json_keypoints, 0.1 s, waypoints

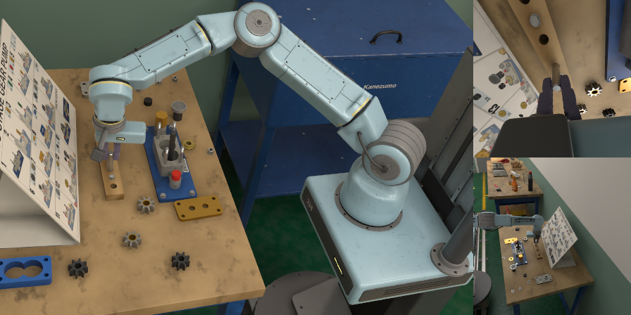R 652 -187 72, 0 0 -100, -98 17 0, 12. Camera 821 788 1071, -32 -65 -69, -94 28 17
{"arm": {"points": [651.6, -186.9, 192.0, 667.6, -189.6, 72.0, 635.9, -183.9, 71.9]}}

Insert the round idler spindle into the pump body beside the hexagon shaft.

{"arm": {"points": [641.9, -184.1, 232.0, 652.0, -185.7, 112.0, 632.3, -182.2, 111.9]}}
